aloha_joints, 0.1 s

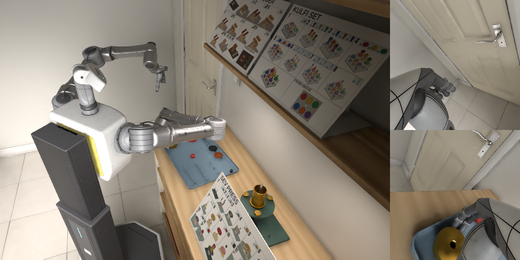R joints 66 43 -78 119 -146 88 -82, 514 -82 20, 0 0 -100, 100 -10 0, 73, tips 11 6 133, 26 96 135, 7 95 135, -11 44 71. L joints 97 47 -71 92 -112 93 -97, 661 83 318, 0 0 -100, -94 -35 0, 104, tips 9 10 133, 25 -112 135, 6 -113 135, -11 -113 131. Torso joints 754. Base. Camera -556 -848 1083, 70 40 -59, 49 -87 1
[1.701, 0.822, -1.239, 1.600, -1.956, 1.627, -1.691, 1.00, 0.009, 0.010, 0.133, 0.025, -0.112, 0.135, 0.006, -0.113, 0.135, -0.011, -0.113, 0.131, 1.149, 0.751, -1.366, 2.084, -2.545, 1.539, -1.432, 0.70, 0.011, 0.006, 0.133, 0.026, 0.096, 0.135, 0.007, 0.095, 0.135, -0.011, 0.044, 0.071, 0.754, 0.000, 0.000, 0.000]

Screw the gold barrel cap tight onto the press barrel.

[1.701, 0.822, -1.239, 1.600, -1.956, 1.627, -1.691, 1.00, 0.009, 0.010, 0.133, 0.025, -0.112, 0.135, 0.006, -0.113, 0.135, -0.011, -0.113, 0.131, 1.149, 0.751, -1.366, 2.084, -2.545, 1.539, -1.432, 0.60, 0.012, 0.013, 0.133, 0.026, 0.091, 0.135, 0.007, 0.090, 0.135, -0.011, 0.044, 0.071, 0.754, 0.000, 0.000, 0.000]
